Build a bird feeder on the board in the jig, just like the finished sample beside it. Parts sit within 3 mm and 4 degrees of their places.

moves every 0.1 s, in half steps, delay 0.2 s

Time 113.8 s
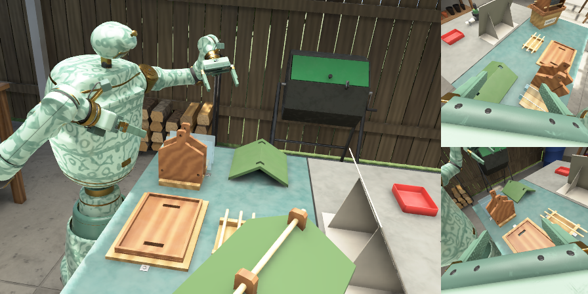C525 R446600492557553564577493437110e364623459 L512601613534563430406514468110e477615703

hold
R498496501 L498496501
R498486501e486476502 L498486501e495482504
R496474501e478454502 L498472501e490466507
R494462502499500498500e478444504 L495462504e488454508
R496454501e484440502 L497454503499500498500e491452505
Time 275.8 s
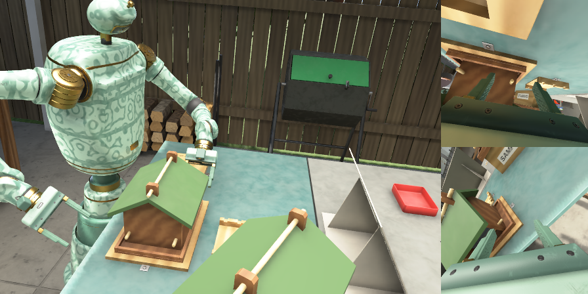C525 R419659451584553490457554428080e335569469 L494668534491567427599500488080e483635643

L505456545
L502474526
L503486510
hold
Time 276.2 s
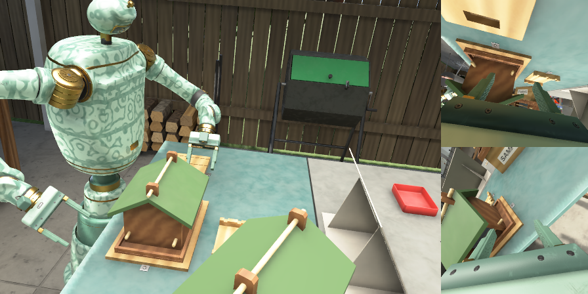C525 R419659451584553490457554428080e335569469 L495657545491567427599500488080e486629655

hold
L498500501
hold
hold
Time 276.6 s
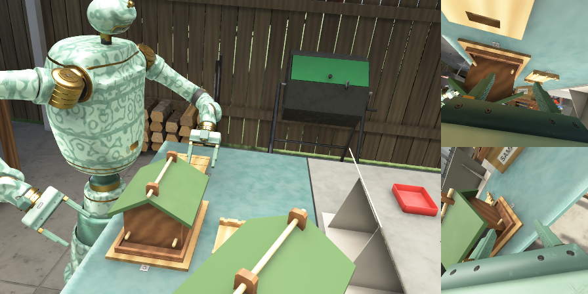C525 R419659451584553490457554428080e335569469 L495656545490567427599500487080e486628656

hold
hold
hold
hold
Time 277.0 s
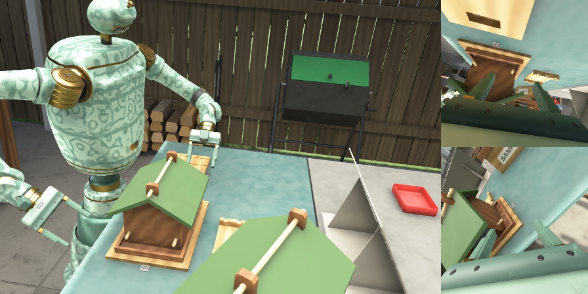C525 R419659451584553490457554428080e335569469 L495656545490567427599500487080e486628656

hold
hold
hold
hold
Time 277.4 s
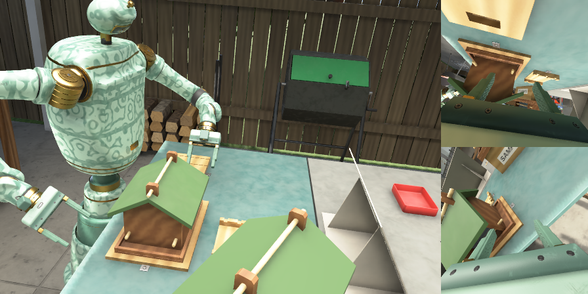C525 R419659451584553490457554428080e335569469 L495656545490567427599500487080e486628656

done
